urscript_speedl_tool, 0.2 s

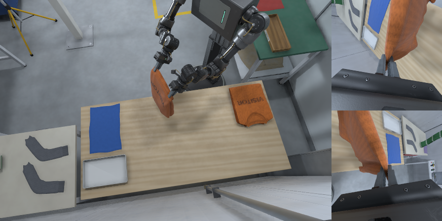R -122 1161 684, -53 68 -52, -69 -69 -20, 8. L -25 1160 493, -53 77 -36, 72 63 29, 8. Base. Camera 1590, -5 95 32, 100 5 0

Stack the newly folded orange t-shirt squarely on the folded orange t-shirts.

speedl(in_tool([0.003, 0.000, 0.000, 0.02, 0.03, -0.03]), a=5) # right
rq_move(244) # right
speedl(in_tool([-0.005, -0.001, -0.001, 0.00, 0.00, 0.00]), a=5) # left
rq_move(246) # left
set_base([0.001, 0.000, 0.40])
